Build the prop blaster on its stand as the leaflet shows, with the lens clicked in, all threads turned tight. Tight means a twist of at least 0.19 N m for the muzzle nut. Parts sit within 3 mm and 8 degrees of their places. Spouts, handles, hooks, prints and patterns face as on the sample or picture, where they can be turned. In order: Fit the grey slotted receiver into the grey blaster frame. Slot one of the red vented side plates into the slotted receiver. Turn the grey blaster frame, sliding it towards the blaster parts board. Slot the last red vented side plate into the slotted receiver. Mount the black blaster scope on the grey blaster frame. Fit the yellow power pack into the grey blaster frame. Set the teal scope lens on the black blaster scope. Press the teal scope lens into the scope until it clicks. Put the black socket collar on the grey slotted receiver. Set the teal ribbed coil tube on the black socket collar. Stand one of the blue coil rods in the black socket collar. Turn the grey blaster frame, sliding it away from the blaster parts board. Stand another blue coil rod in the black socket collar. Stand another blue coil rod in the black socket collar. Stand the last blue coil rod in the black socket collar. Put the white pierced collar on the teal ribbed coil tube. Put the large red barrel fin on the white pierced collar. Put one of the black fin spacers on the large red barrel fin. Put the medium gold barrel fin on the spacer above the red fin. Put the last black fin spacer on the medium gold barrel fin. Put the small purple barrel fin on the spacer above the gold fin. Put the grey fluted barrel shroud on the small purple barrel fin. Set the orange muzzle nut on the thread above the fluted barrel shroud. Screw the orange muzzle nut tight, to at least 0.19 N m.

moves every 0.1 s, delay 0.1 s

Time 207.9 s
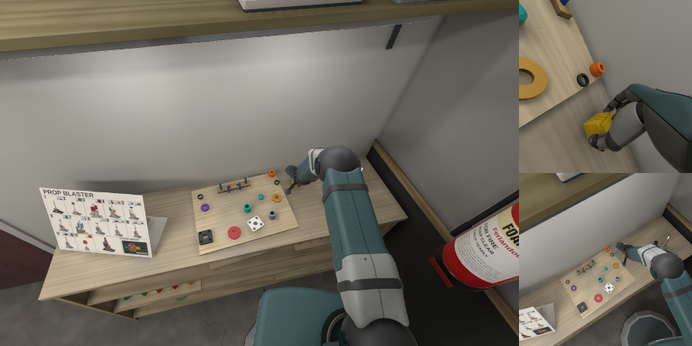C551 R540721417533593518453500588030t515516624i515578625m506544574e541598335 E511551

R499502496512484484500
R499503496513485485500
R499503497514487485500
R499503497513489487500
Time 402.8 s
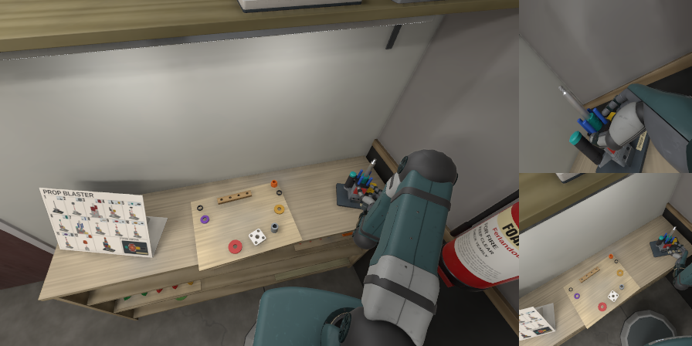C551 R602686380484523596599499517026t515518624i516575626m507544574e583589323 E511551

R439509504482483486500
R438510507482481486500
R438511511483480486500
R437511513484479486500
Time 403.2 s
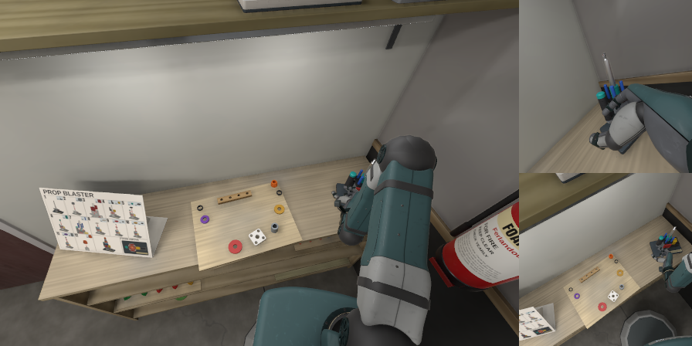C551 R577691381469552580590488542026t515518625i516575626m507544574e571583326 E511551

R437511514485478485500
R437510515486477485500
R437511515487477485500
R436511515488476485500
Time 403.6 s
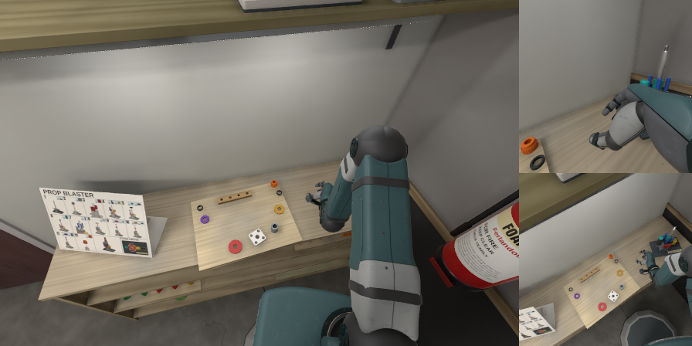C551 R551697386462574555568482571026t515518625i516575626m507544574e555578328 E511551

R436511515489476485500
R436511515489475484500
R435511515490475484500
R435511514491475485500
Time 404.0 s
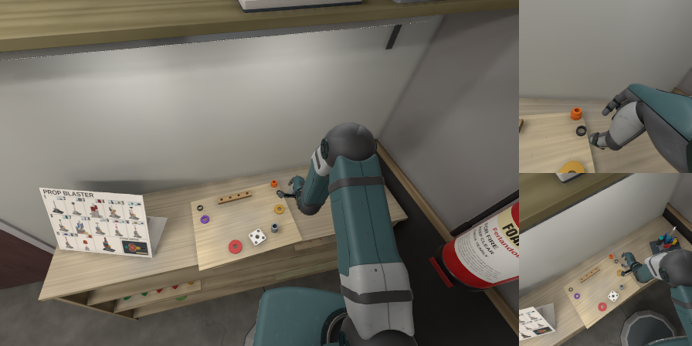C551 R525703391467590528534484593026t515518625i516575626m507544574e539576328 E511551

R435512514492475485500
R436512513493475485500
R440512512494476486500
R447512511494479488500
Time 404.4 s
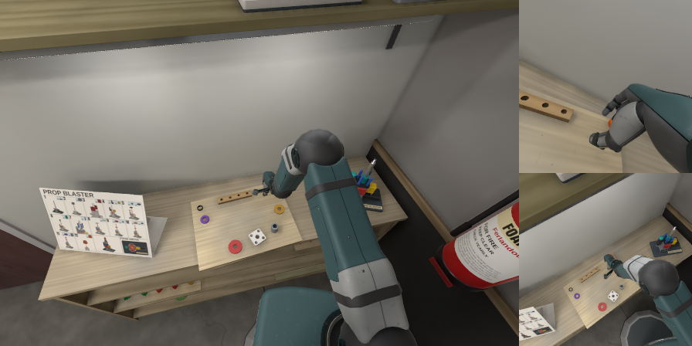C551 R499708396482598507495492600026t515518625i516575626m507544574e525579327 E511551

R458511509496484491500
R470511506498489494500
R483512504499494497500
R491512502
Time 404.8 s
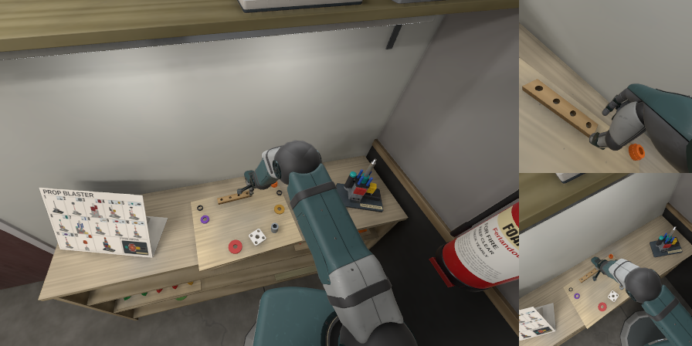C551 R484714400494600499473500596026t515518625i516575626m507544574e516587327 E511551

R496508501500499500500
hold
hold
hold
hold
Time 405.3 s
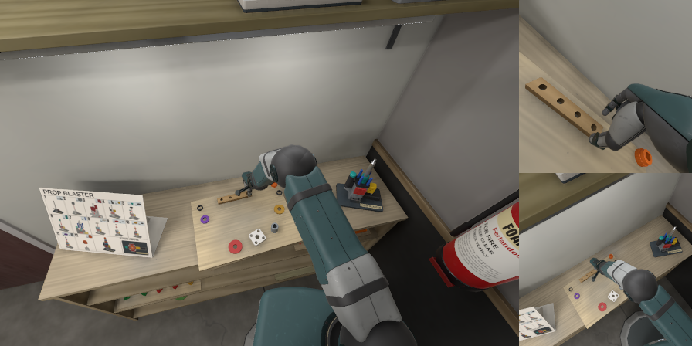C551 R482716400495600498471500596026t515518625i516575626m507544574e514591328 E511551

R500507499
R499514498
R499516498
R499512499
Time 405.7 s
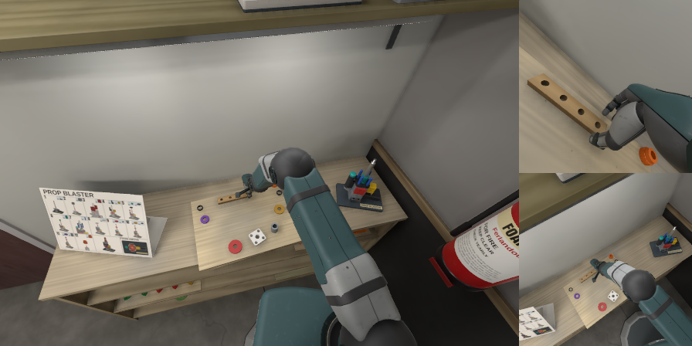C551 R482720400494600498471500596026t515518625i516575626m507544574e514593329 E511551

R500507499
hold
hold
Rt500507500i499494500
hold
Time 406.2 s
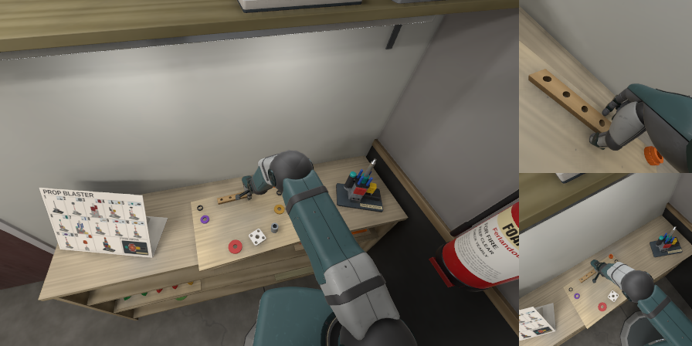C551 R482723399494600498471500596026t515518625i516575626m507544574e514596329 E511551

Rt500506500i500493500
Rt500505500i500492500
Rt500500499i501492500
Ri501492499
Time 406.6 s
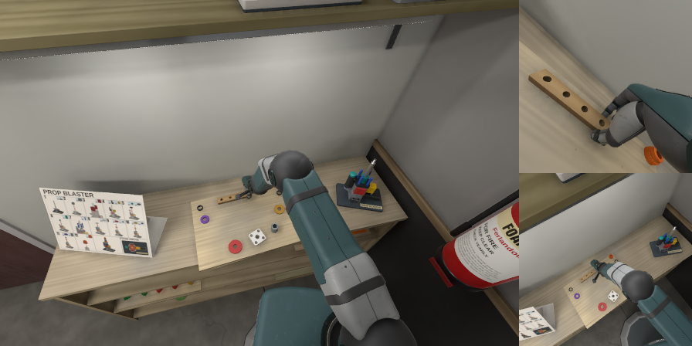C551 R482722399494600498471500596016t515524625i515566626m507544574e514596329 E511551

Rt501511498i502489497m500500499
Rt502522495i503481493m500500497
Rt502529491i504474489
Rm500500497
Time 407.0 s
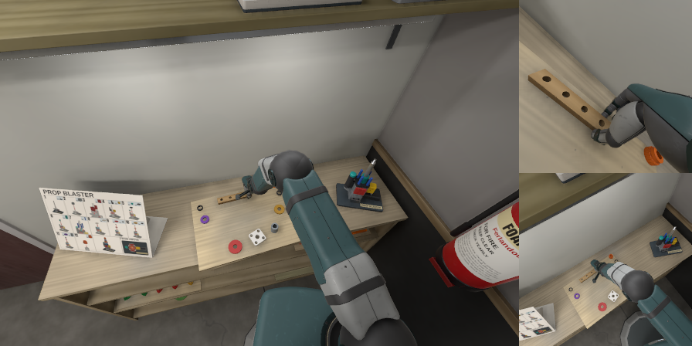C551 R482723399494600498471500596014t515526624i515564626m507544572e514596329 E511551

Rm500500497
Rm500500497
Rt503526491m500500497
hold
Rm500500497
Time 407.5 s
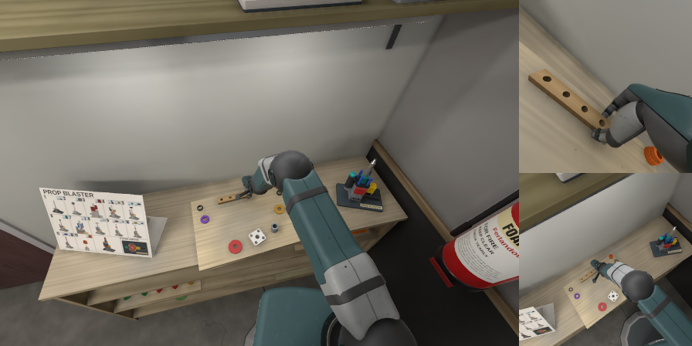C551 R482723399494600498471500596013t515526624i515564626m507544567e514596329 E511551

R500500501
R499500505500499499500m500500497
R498500511500498498500
R497500515501497498500
R497500515501497498500m500501498
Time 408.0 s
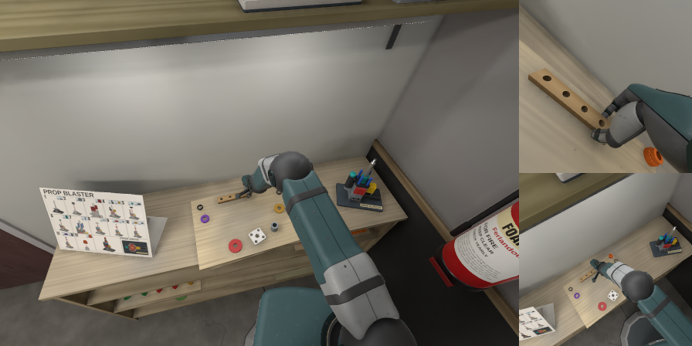C551 R481723402496600498470500595014t516525624i515563626m507544564e514598330 E511551

R497500514501497498500
R498500512501497498500
R499500507
R500500503
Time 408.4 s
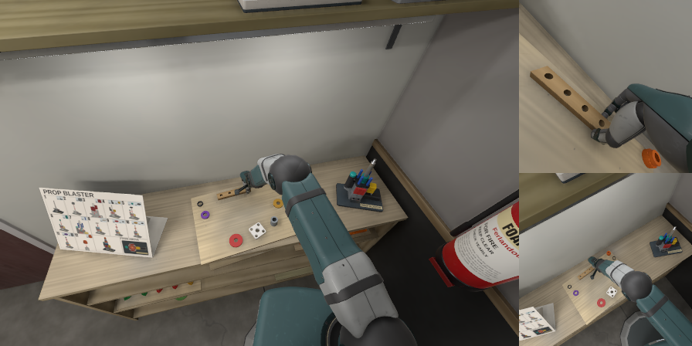C551 R480723407499600499466500594014t516525624i515563626m507545562e514601330 E511551

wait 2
Rt500514497i502487496
Rt500499500i500499500
Rt500498500i500502500
Rt500496500i500504500
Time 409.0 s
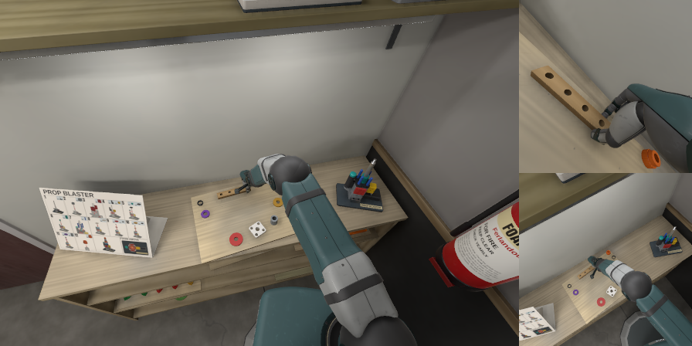C551 R480723408499600500466500594015t516524625i515564626m507545562e514602330 E511551

Rt500491500i500512500m500500502
R500500500t499480500i500524499m500499506
Rt499486500i500525498
Rt499493499i500515498m499500506
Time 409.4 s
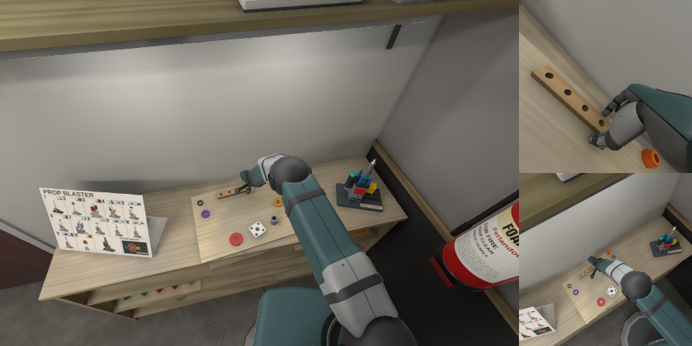C551 R480723408499600500465500594033t516514625i515578626m507545565e514602330 E511551

Ri500501500m499500506
Rt500501500i500495501
Ri500495501m500499503
hold
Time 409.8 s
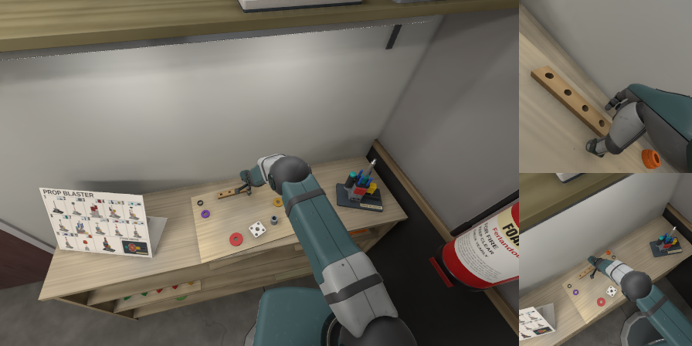C551 R480723408499600500465500594045t515507624i515589625m506544573e514602330 E511551

Rm500500501
hold
R500496500
R500490500
R500486500
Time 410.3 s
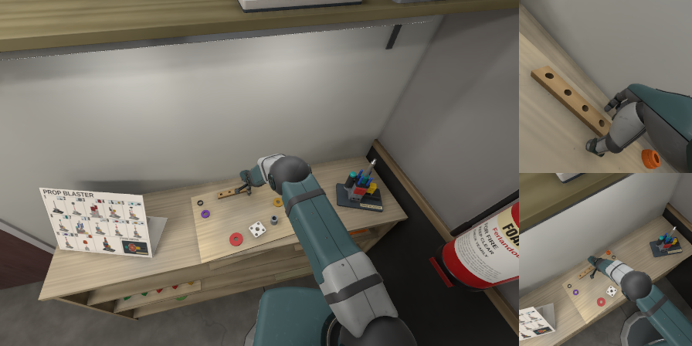C551 R480722408499600500465500594043t515507624i515587625m506544574e514601330 E511551

R500485500
R500489500
R500494500
hold
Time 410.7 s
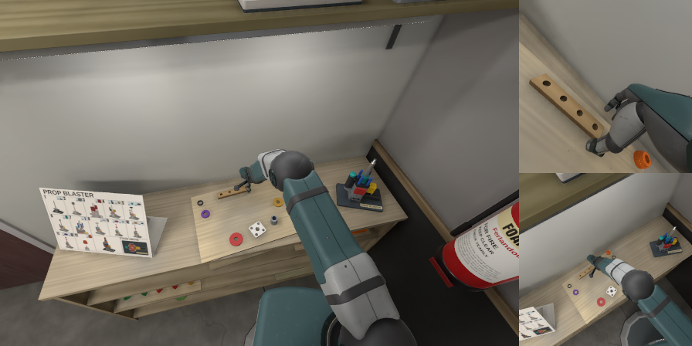C551 R480716408499600500465500594043t515507624i515587625m506544574e514596329 E511551

hold
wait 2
R503499492500502501500t500489500i500511500
R506499483500505504500
R509498470500508507500
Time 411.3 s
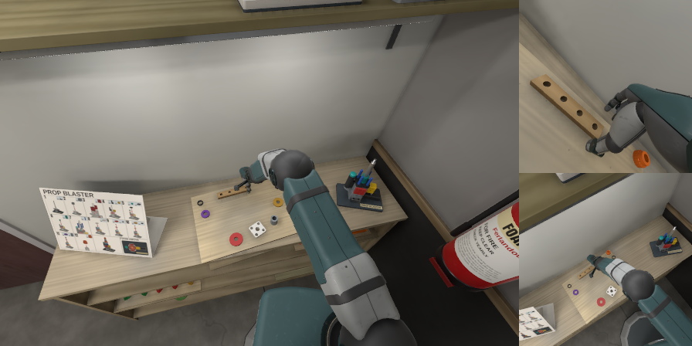C551 R481716406499600500466500594047t515505625i515590626m506544574e514595329 E511551

R513499458499511509500
R516499447499515512500
R518499440498517515500
R519499436498517515500
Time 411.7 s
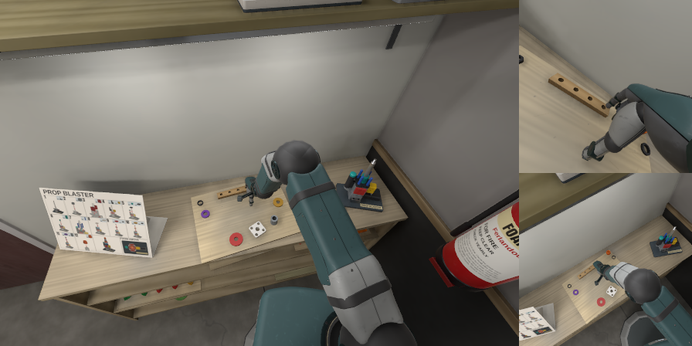C551 R485715390485599501482497598059t515497625i515597625m506544574e515585327 E511551

R519500437498516515500
R517501443498514514500
R514501453498512512500
R509501467499508509500
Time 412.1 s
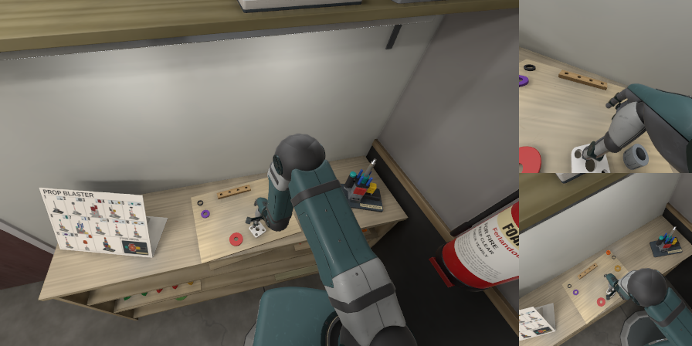C551 R492715364464593505507497600059t515497624i515597625m506544574e516580325 E511551

R505500479499505505500
R502500489499502503500
hold
R500501499
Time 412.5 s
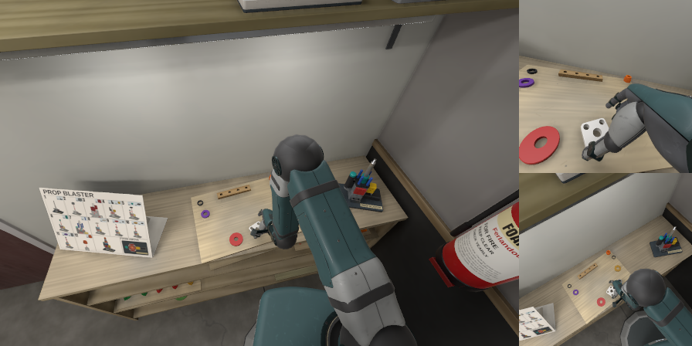C551 R495715354456590507516499599059t515497624i515597625m506544574e515581325 E511551

hold
hold
R500500500500500500500
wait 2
R501509500
R501518500
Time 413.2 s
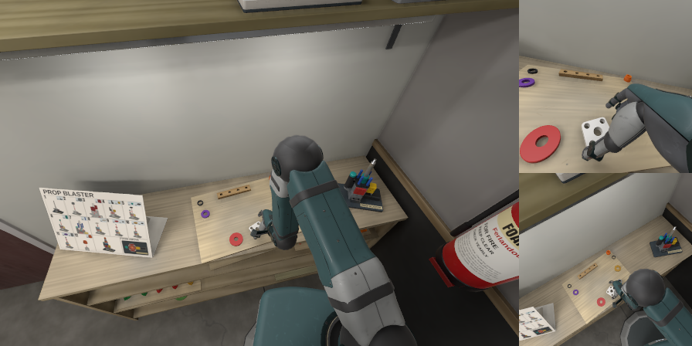C551 R495715354456590507516500599059t515497624i515597625m506544574e515581325 E511551

R500520500
R500515501
R500509500
hold
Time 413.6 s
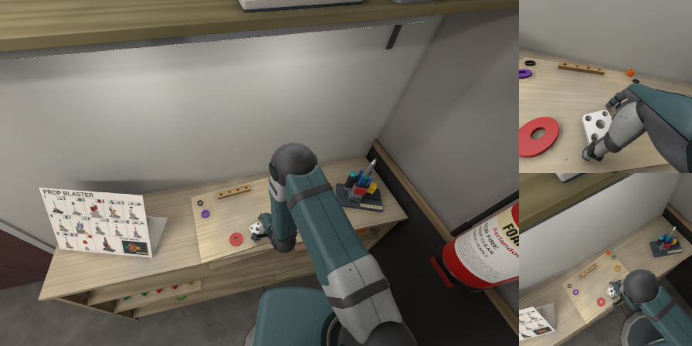C551 R495723354456590507516500599059t515497624i515597625m506544574e514589327 E511551

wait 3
Rt500505500i500495500
hold
Ri500495500
Rt500504500i500495500
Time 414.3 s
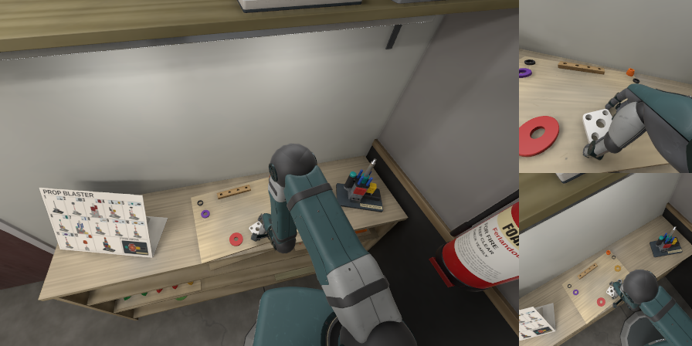C551 R495723354456590507516500599052t516501624i515591625m506544574e514589327 E511551

Rt500505500i500495500
Ri500495500
hold
Rt500512500i501488500m500500498
R501498500t500520500i501480500m500500497
R502492500t500522499i501479499m500500497
R504484501500501500500t500524499i501478498m500500497
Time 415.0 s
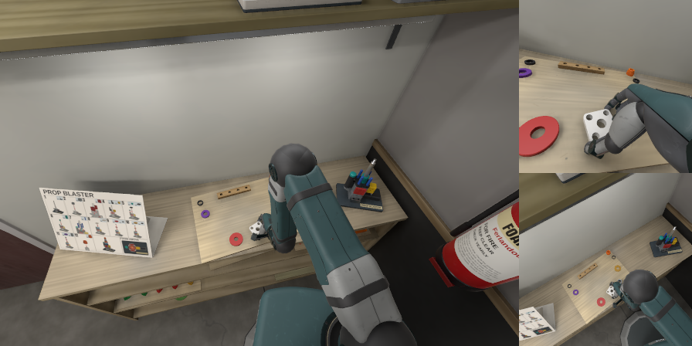C551 R495723354456590507516500599047t516504624i515587625m506544572e514589327 E511551

R512477505500504500500t501523499m500500497
R523471508500507500500m500500497
R534464512500509500500m500500497
R541459515500511500500
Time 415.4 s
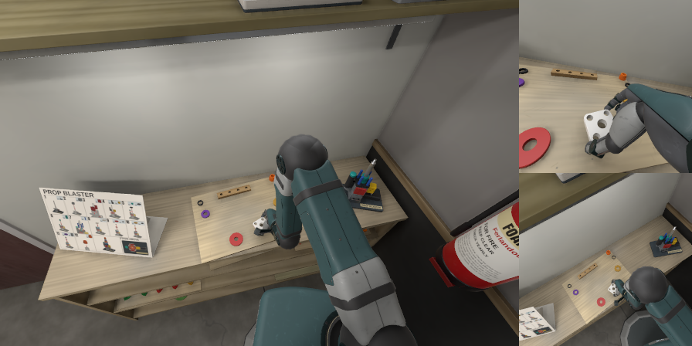C551 R500713356456590510521500598046t515504625i515586626m506544569e519580326 E511551

R546458517500512500500m501500497
R550460518500513500500
R552463519500514500500t502523498m500500497
R554465519500514500500
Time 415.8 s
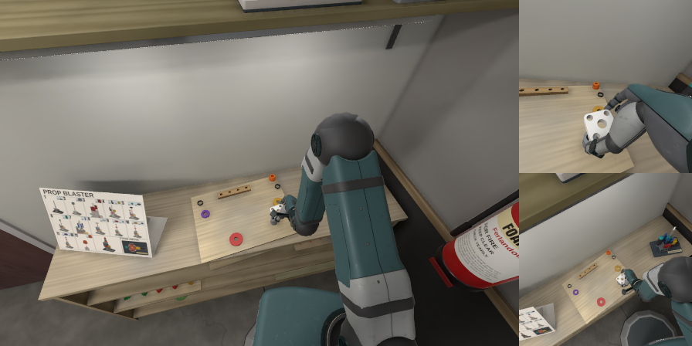C551 R519696363459589517538500593046t515504625i515586626m507544565e534563319 E511551

R556467520500513499500
R558470520500513499500m500501499
R559471521500513500500
R559472521500513500500
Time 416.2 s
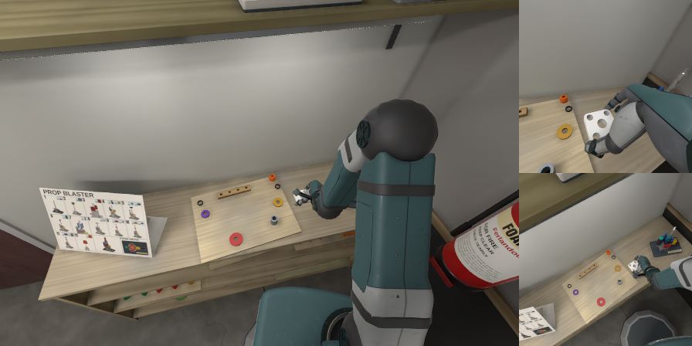C551 R541682371463589525555500583046t516505624i515587625m506544563e547551310 E511551

R559472520500512500500
R559472520500512499500
R559471520500511499500
R559471520500510500500
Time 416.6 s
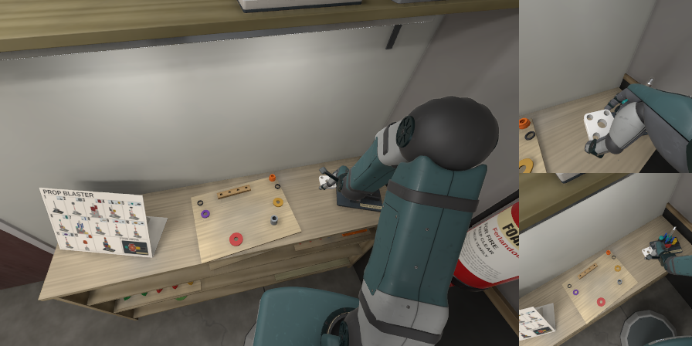C551 R566670380468589531569500572046t516505624i515587625m506545563e556546302 E511551

R558472520500510500500
R558472520500509500500
R556475518500508499500
R551480516500507499500
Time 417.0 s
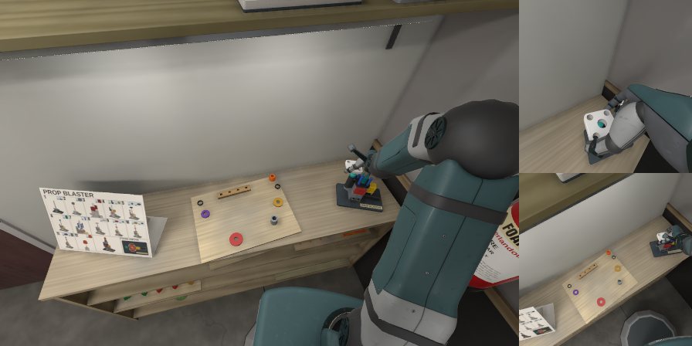C551 R590658389472590535579501561046t516505624i515587625m506545563e563544298 E511551

R541488513500506500500
R530497510500504500500
R518505506500502500500
R511509503
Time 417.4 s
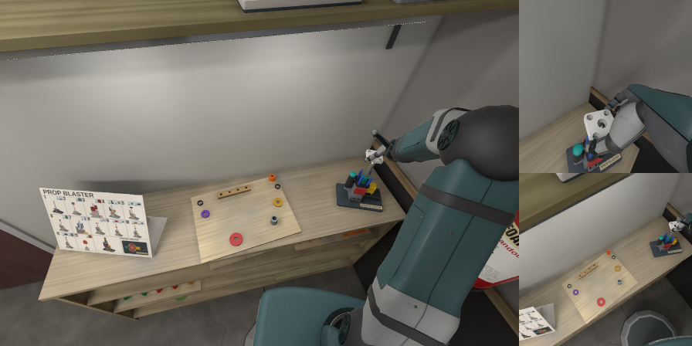C551 R607652395475590537584501554046t516505624i515587625m506545563e568547300 E511551

R506507500501501500500
hold
hold
hold
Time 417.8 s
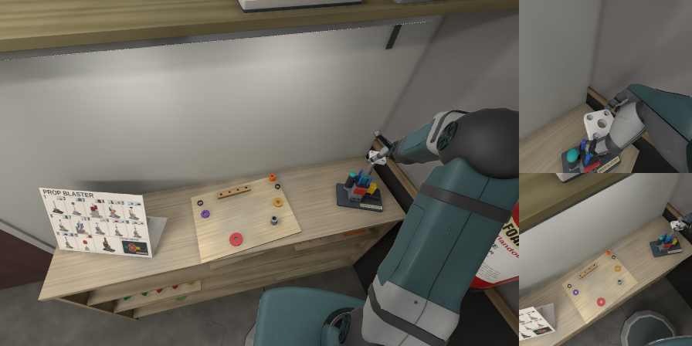C551 R610655396476590538585501553046t516505624i515587625m506545563e570549301 E511551

hold
R500504501500499499500
R499509502
R499512502500499499500
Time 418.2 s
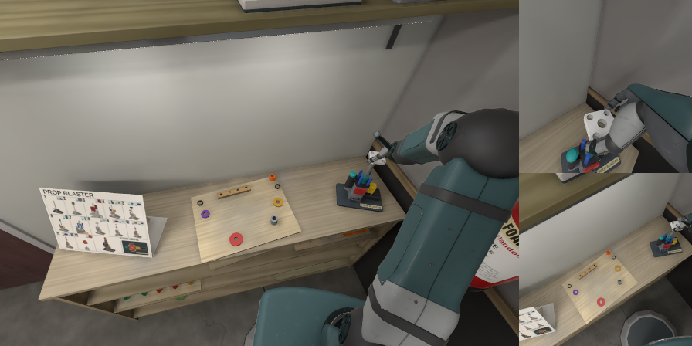C551 R610656396477590537585500553046t516505624i515587625m506545563e570549302 E511551

R500513502500498498500
R500516500499497497500
R500521500498497497500
R500527500499498498500
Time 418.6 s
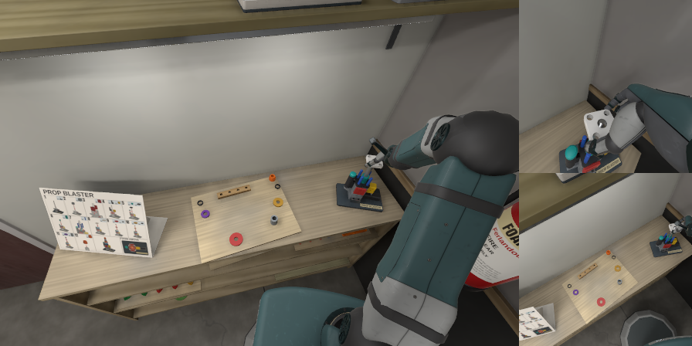C551 R610662397478591536583498556046t516505624i515587625m506545563e571552305 E511551

R500531500499499499500t500523499i502478498
R500530500
R500525500
R500518499
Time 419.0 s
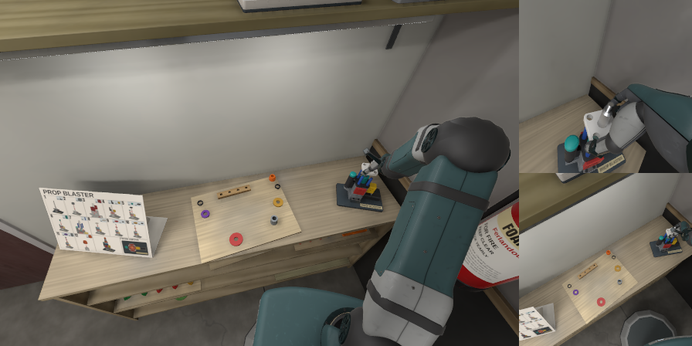C551 R610675397478591534582498558046t515505624i516587626m506545563e574559310 E511551

R500511500
R500505500
hold
hold
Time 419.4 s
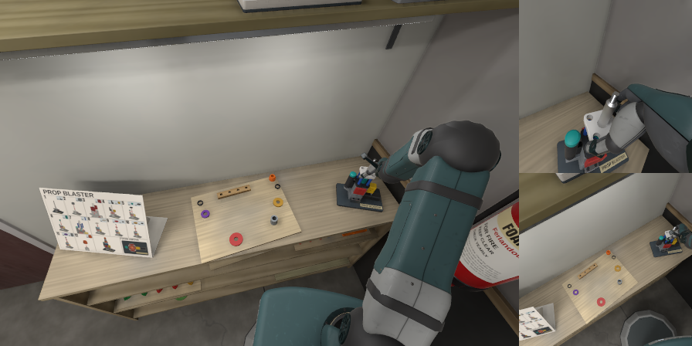C551 R610679397478591534582498558046t515505624i516587626m506545563e575563312 E511551

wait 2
R500502500
R501504500
R501505500
R500505500499499499500
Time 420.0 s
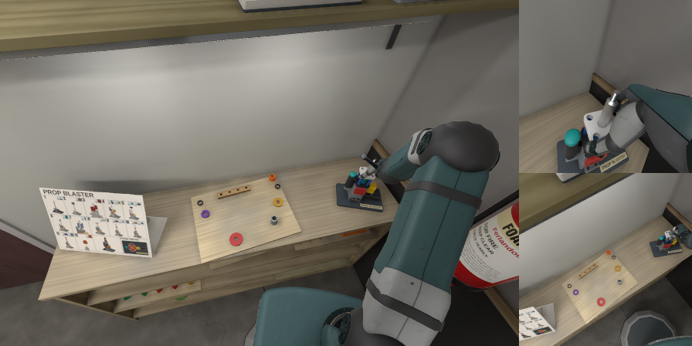C551 R610680397478591534582498558046t515505624i516587626m506545563e576563313 E511551

R500505500498497498500
R500505501498497498500
R500503501499498499500
hold
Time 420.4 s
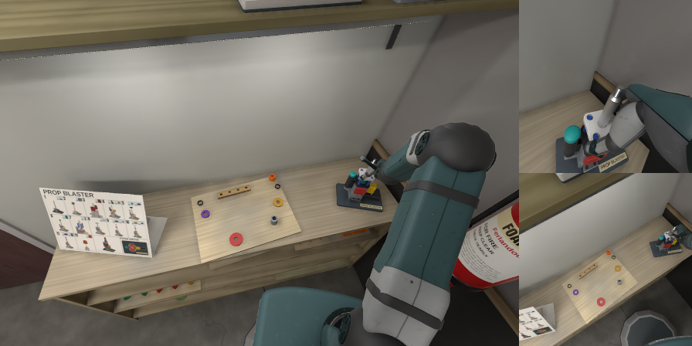C551 R610682397479593532580497560046t515505624i516587626m506545563e576565314 E511551

Rt502523499
hold
hold
hold
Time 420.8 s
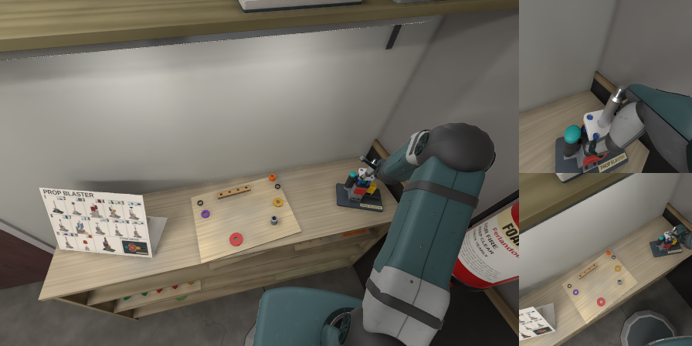C551 R610682397479593531580497561046t516505624i516587626m506545563e576565314 E511551

Rt501512500i500489500
Rt499500500i500499500
Rt500498500i500502500
Rt499496500i500504500
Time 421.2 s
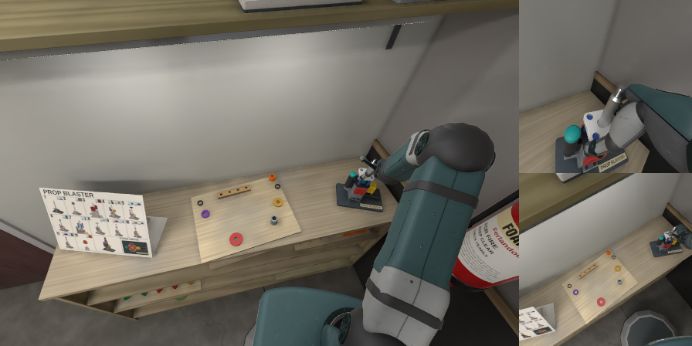C551 R610682397479593531580497561049t516503624i516588625m506545563e576565314 E511551

Rt500494500i500507500m500499503
Ri500507500m500499507
Rt500498500i500504500m500498507
Rm500500506
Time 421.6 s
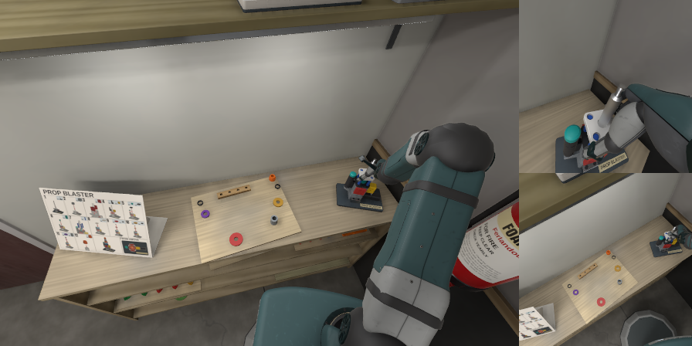C551 R610683397479593531580497561058t516497624i516596626m506544568e576565314 E511551

R500497498m500500505
R501491495500500500500t500501500
R502485490500501500500
R502479485
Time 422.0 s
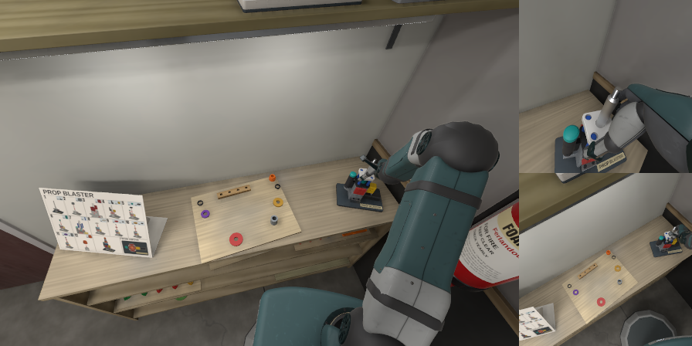C551 R610680396480593531580497560057t515498624i515596626m506543573e576564313 E511551

R500480483500501500500
R497486485
R496494490
R498498496
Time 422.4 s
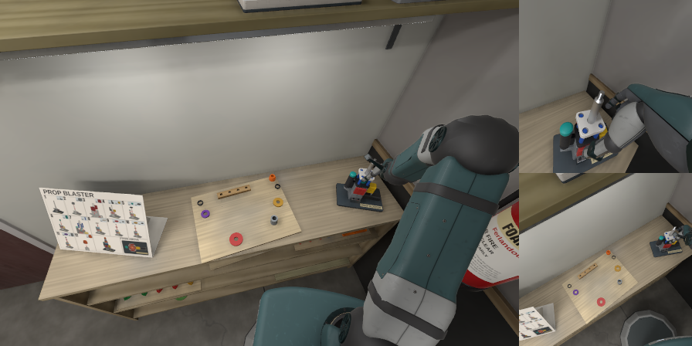C551 R610673389480593532581497559057t515498624i515596626m506543574e574556307 E511551

hold
R500500500
Rm500500501
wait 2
R495501494t500505500i500490500
R488504486
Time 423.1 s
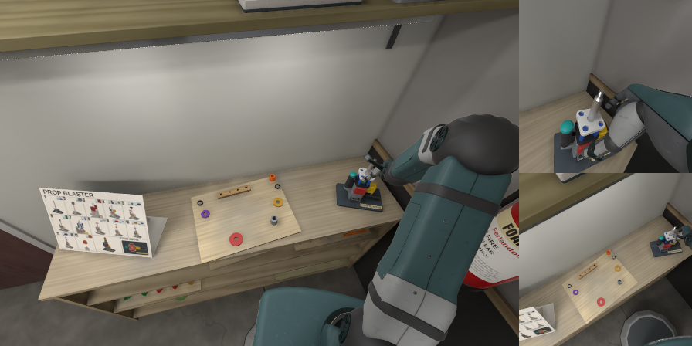C551 R609673389480593532581497559057t515498624i515596626m506543575e574555307 E511551

R478507478499498500500t500505500i500497500
R468511474498497501500t500505500i500498500
R457514472499495501500i500496500
R448517473499492500500t500516500i501482499m500500498
